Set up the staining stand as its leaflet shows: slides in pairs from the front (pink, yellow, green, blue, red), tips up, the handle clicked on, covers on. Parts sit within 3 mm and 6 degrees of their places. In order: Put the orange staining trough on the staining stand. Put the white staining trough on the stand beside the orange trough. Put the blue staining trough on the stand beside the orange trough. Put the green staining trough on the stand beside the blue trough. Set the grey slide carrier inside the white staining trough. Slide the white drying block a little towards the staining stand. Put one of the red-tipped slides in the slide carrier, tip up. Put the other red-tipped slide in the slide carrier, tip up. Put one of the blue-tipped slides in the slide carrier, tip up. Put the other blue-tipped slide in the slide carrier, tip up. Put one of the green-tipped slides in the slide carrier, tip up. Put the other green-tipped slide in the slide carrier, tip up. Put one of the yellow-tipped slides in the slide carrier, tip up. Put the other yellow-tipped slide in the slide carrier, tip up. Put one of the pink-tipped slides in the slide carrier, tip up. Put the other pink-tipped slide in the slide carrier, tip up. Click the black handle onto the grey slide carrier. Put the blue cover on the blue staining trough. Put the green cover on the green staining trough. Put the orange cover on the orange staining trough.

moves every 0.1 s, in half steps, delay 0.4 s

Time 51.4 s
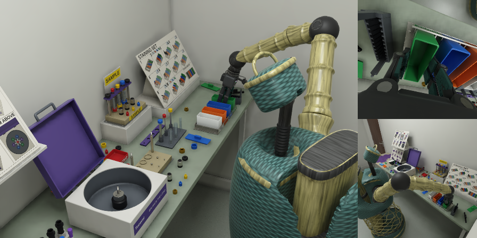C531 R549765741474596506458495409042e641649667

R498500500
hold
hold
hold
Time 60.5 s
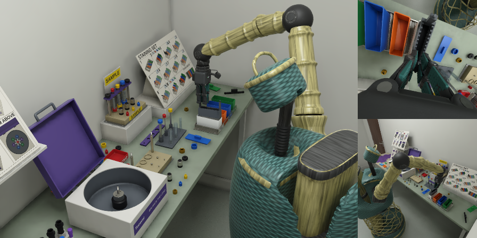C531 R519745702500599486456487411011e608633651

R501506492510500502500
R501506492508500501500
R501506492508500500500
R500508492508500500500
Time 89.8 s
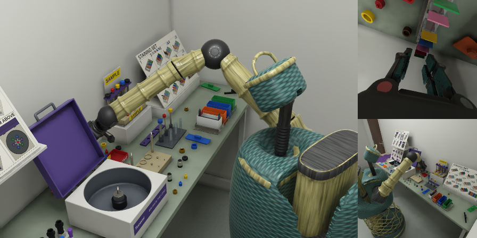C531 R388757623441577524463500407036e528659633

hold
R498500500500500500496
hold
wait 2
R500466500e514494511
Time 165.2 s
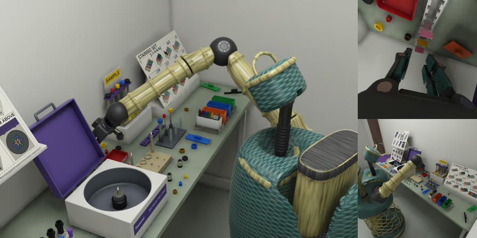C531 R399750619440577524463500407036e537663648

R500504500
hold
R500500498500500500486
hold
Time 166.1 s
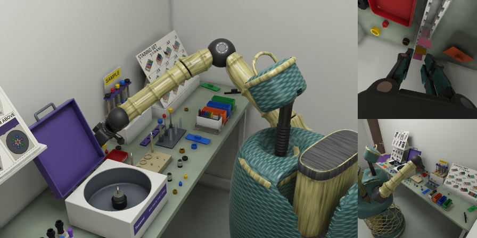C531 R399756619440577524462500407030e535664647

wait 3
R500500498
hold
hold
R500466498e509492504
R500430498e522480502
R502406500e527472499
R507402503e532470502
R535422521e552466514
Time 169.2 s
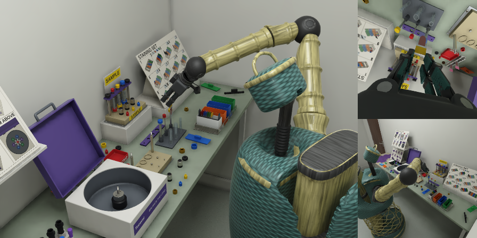C531 R483720661448578535459513410025e623650671

R589518557
R587518557502502498500
R585518555e591568501
R574522549503502496500e579566503
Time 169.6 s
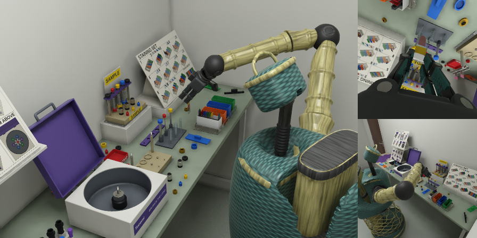C531 R503724673449578536458515410025e646660674

R559530542e558560503
R538542525502502498500e538550505
R517550509
R502552502
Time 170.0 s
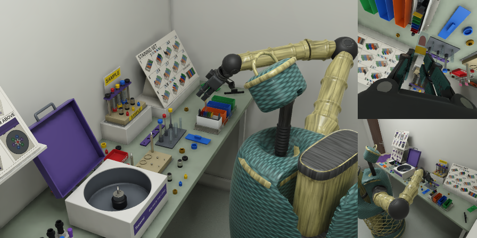C531 R522728685450578538457516411025e668675675

R498546500
R500526498
R500508498
hold
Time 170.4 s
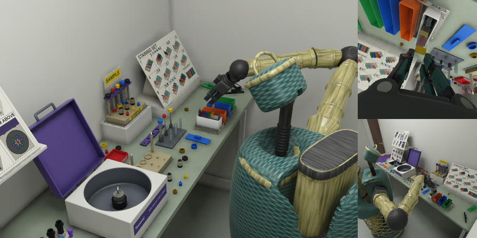C531 R529738690451578539457517412025e677686676

R496500497
hold
R498504500500500498500
R496508499501500496500
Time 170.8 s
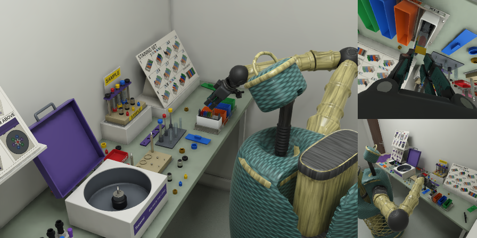C531 R529743690452578539457518412025e676688677

R496510499499500496500
R496508499
R498506500
R500504498
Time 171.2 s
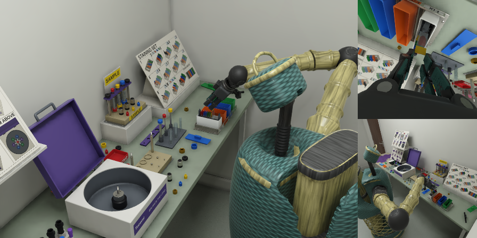C531 R529743690452579539457518412025e676687678

hold
R498502498
R496506497
R500506502498500502500
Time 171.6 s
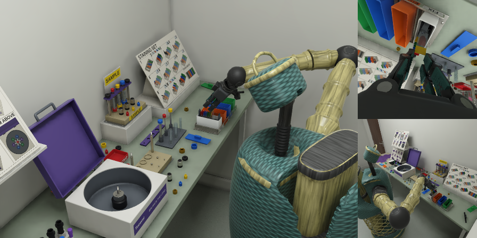C531 R528745690454580539457518411025e674686678

R505506507493500503500
R507506507491500504500
R505506507491500504500
R501506506491500504500
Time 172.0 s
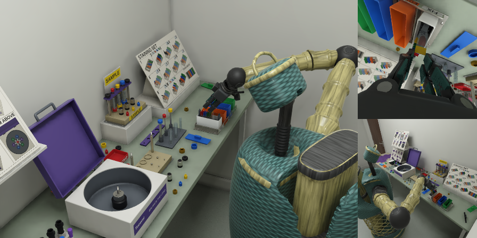C531 R528746690454580539457518412025e674686678

R501506506493500503500
R503508507493500503500
R503508505493500505500
R503508505493500503500
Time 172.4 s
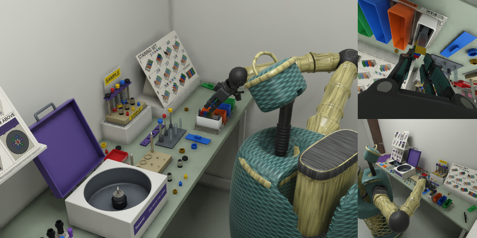C531 R529748692451580533457511411025e677690678

R502510502496500501500
R500510502496500501500
R502510502
R502510502498500502500
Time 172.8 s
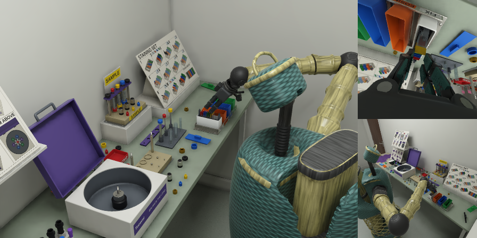C531 R530750693448581529456505410025e679694679

R500510500
R500510498
R498508498500500500510
R498504498500500500508
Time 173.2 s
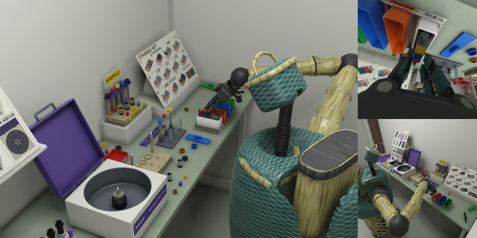C531 R530752694448581527456502410025e680696679

hold
hold
hold
hold
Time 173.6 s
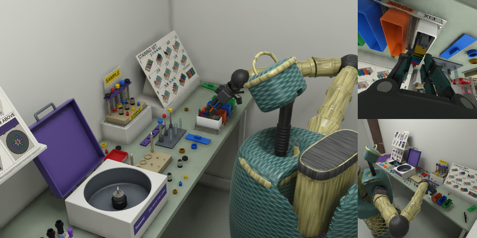C531 R530754694447581526456501410034e680697679

R491466496e492490500
R478434488
R450430472
R424438459502498500500
R411444455e410416503
R411448453e408424501
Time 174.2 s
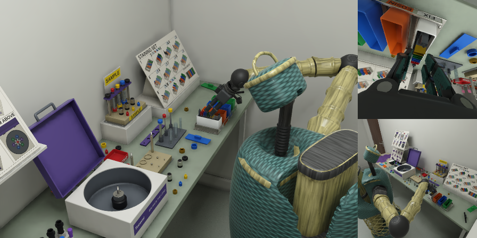C531 R530751694447581526456501410033e680696679

R412454451502498502500e407428495
R408460448e406434493
R404470445502498502500e400440491
R405484443e398446489
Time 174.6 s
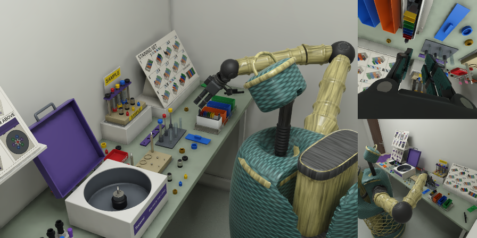C531 R515737686447581527457502410033e665679680

R407498442499498504500e396456489
R407508440e394464488
R409518440e393470486
R411528441502498502500e393478484
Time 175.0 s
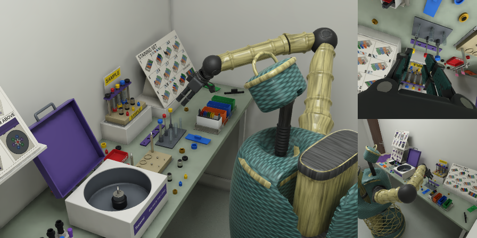C531 R494728675446580527458502409033e642664678

R411530441501496504500e392482480
R412530439e392488478
R411528441e393492476
R411526441500498502500e393496472
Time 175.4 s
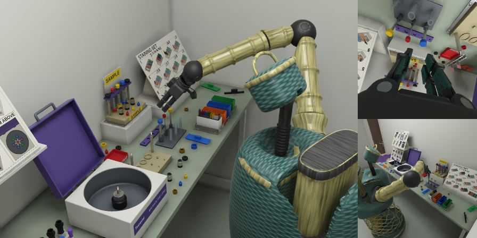C531 R473730662445580526458501409033e618655675

R410520438499498504500e396498468
R410518438e399504465
R410516438e401506461
R408514438502498502503e402510459
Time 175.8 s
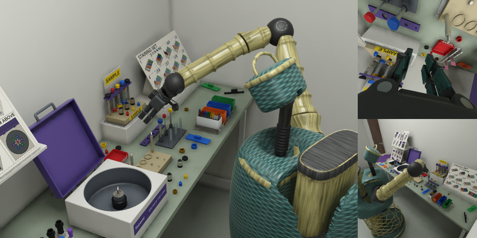C531 R453736648444579526460501408033e593652670

R408510438501498504500e407512456
R411512441e411516455
R413512443e415520456
R420516448501498504500e422522459
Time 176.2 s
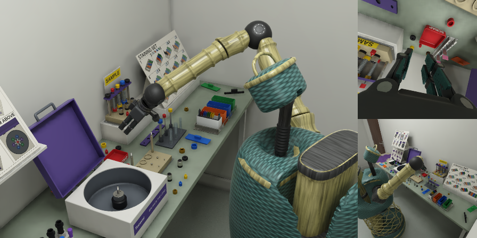C531 R433741634443578525461500408033e570652662

R447530466
R475536483
R494526497
R500508502
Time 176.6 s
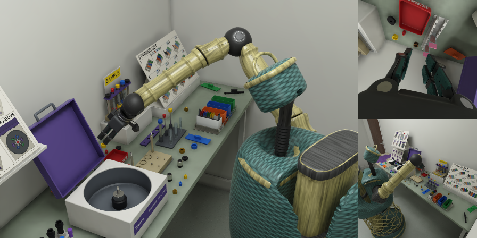C531 R413743621442578525461500408036e549655652

hold
hold
hold
R502500502
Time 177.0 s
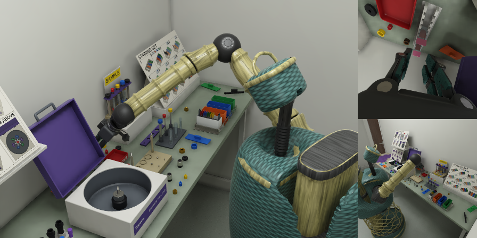C531 R405750616441577525462500408036e540659647

hold
R501500504
hold
hold
hold
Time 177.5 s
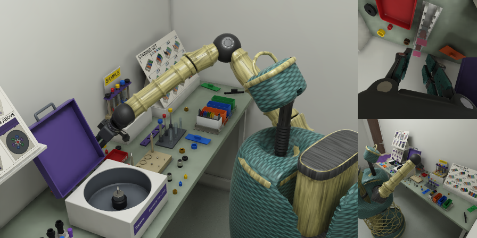C531 R405750616440576525462500407036e540659648

R500510498
R500524498
R500530498e491514504
R500524498500498500500
